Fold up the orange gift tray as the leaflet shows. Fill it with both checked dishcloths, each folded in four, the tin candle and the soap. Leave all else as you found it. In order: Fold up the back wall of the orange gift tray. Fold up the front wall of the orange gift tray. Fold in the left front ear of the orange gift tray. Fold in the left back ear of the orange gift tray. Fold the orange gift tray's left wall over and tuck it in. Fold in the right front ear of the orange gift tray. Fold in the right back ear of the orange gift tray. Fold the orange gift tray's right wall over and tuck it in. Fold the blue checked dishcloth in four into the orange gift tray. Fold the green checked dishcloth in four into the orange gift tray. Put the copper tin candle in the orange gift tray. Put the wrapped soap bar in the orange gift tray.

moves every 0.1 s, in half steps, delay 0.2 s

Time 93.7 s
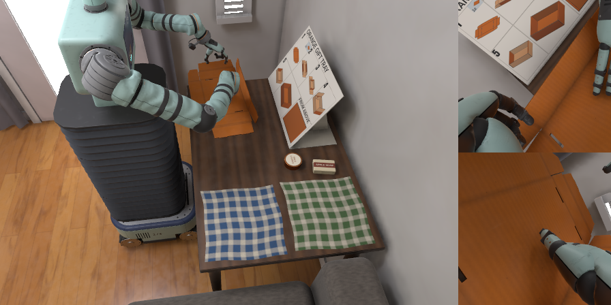C553 R502763516527595488477518596022t546587562i522618585m503626590e477696433 L483742561500600499400500502045t513500601i513422602m505464562e398709597

R499498497m501503495 L447504491500508480500
Rm501503495 L451506491498508481500
Rm501503495 L454508490496508480500
Rm501503495 L455510488497508479500
Rm501502495 L456512486497508479500
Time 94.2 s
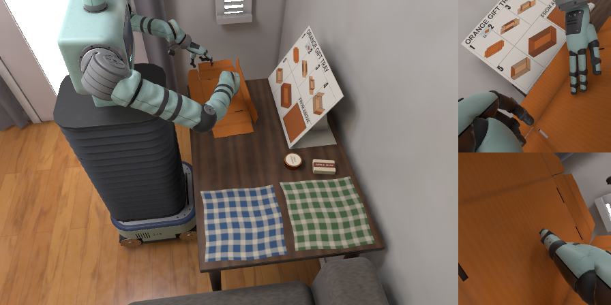C553 R502764516527596488477518596023t546587562i522618584m503628588e477696433 L469744559516599498402516509045t513500601i513422602m505464562e374705596

Ri500502497m501501498 L456514486496508480500
Rm500500499 L459516488498508481500
Rm500500501 L465518490498508481500
L471520491497508483500
L479522493497506483500
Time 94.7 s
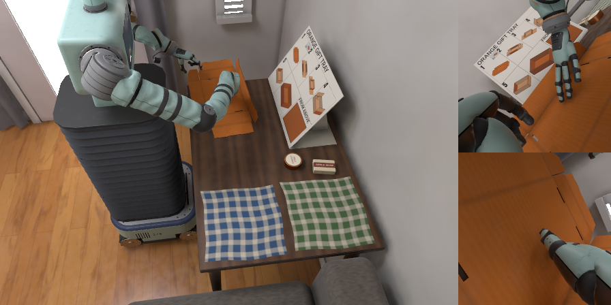C553 R502764516527595488477519595024t546587562i522618584m504629585e477696433 L457748555536593493408536516045t513500601i513422602m505464562e355700589

Rm499499500 L483522494497506483500
Ri500502497m499501499 L489522495497506488500
Ri500503496m500500499 L495524496499504493500
L499528497
Ri500502497m500499501 L501530498
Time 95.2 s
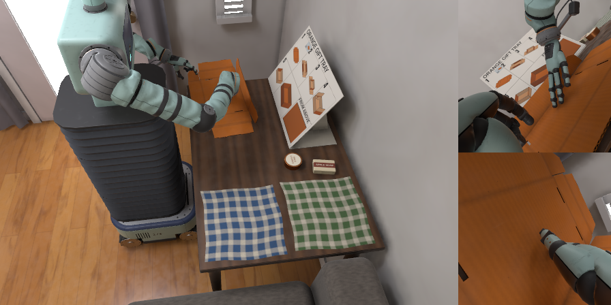C553 R502764516527595488477519595024t546587562i522618584m503630585e477696434 L453755554548587488415549521045t513500601i513422602m505464562e349699583

Ri501500500 L503530499
Ri501500500 L503528499
Ri500502497 L501516498
hold
Ri500503496
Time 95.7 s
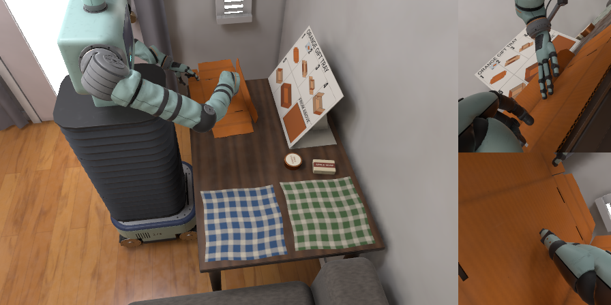C553 R502764516527595488477519595024t546587562i522618584m504629586e477696434 L454763554548587488416550521045t513500601i513422602m505464562e351703580

Ri500500499
hold
Ri501502497 L498498499
R499502497i501503496
R499510497i501503495
R498514499i501503495 L499496497
Ri501502496
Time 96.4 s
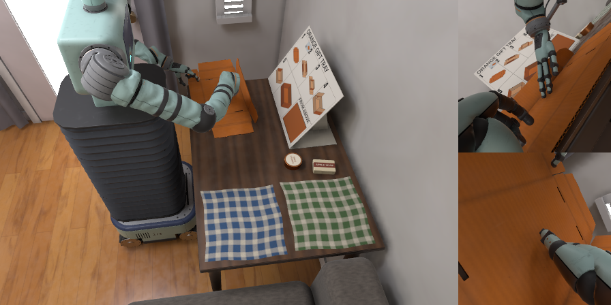C553 R502764516527596488477518596024t546587562i522619584m503629585e477696434 L454764554548587488416550521045t513500601i513422602m505464562e351703580

R498508499i502501497
Ri502498501
R500508500i503501497m502497503
Ri503501497
R498506499i503500497m502497504
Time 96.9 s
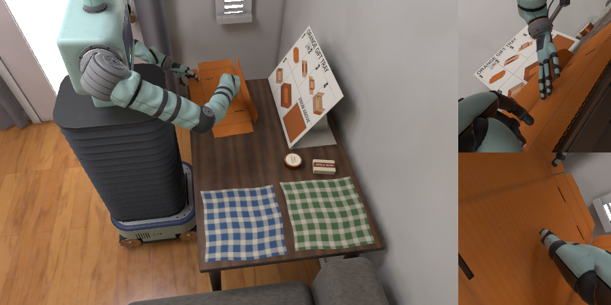C553 R502765516527596491477516596026t546587562i521621582m502631584e476697433 L454764553548587488416550521045t513500601i513422602m505464562e351703580

Ri503500497m502497504
Ri503499498
R498506499i503500497m503496505 L504498500
R498508499i502500499m503495506 L516496499
L523496498
